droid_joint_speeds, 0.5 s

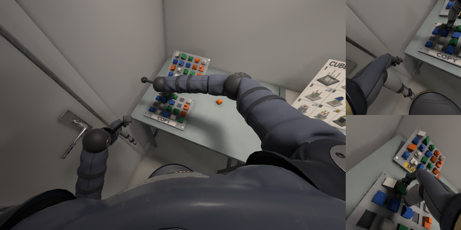R joints 65 13 -95 74 31 -81 105, 606 -69 32, 1 -1 -100, 85 -52 1, 23, tips 15 28 124, 23 66 125, 6 66 125, -10 43 56, -22 42 51. L joints -14 13 -14 140 1 -92 49, 355 154 93, -5 -32 -94, -91 -37 17, 96, tips 15 12 123, 21 -106 124, 4 -106 125, -13 -107 122, -28 -104 102. Torso joints 740. Base. Camera 114 -11 653, 47 -8 -88, -17 -99 0

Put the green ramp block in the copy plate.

[0.01, -0.01, -0.05, -0.04, 0.02, 0.05, 0.02, 0.74, -0.003, -0.032, 0.008, 0.002, 0.017, 0.003, 0.001, 0.019, 0.006, 0.000, 0.000, 0.000, 0.000, 0.000, 0.000, 0.00, 0.00, 0.00, 0.00, 0.00, 0.00, 0.00, 0.00, 0.000, 0.000, 0.000, 0.000, 0.000, 0.000, 0.000, 0.000, 0.000, 0.000, 0.000, 0.000, 0.000, 0.000, 0.000, 0.001, 0.000, 0.000, 0.000]
